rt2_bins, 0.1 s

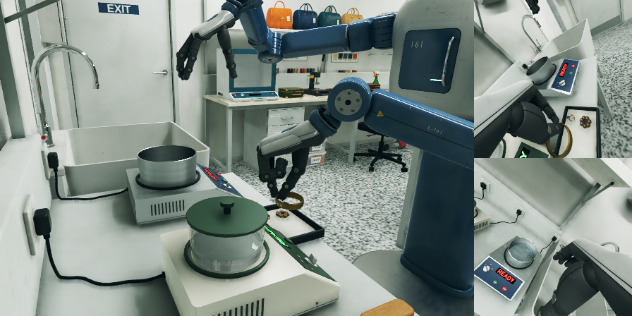R 775 -307 356, 0 0 -100, 100 0 0, 136, tips 21 -15 175, 30 148 177, 6 149 178, -18 150 173, -40 147 146. L 752 87 103, 4 -5 -100, -64 76 -7, 0, tips 22 -56 176, 24 -76 178, 9 -62 91, -14 -59 81, -31 -59 74. Camera 1163 706 424, -41 -86 -31, -90 43 2

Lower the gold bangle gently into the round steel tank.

0 128 128 128 128 128 128 0 128 128 128 128 128 128 128 128 128 128 128 128 128 128 128 129 127 131 128 128 130 255 128 128 128 128 128 128 128 128 128 128 128 128 128 128 128
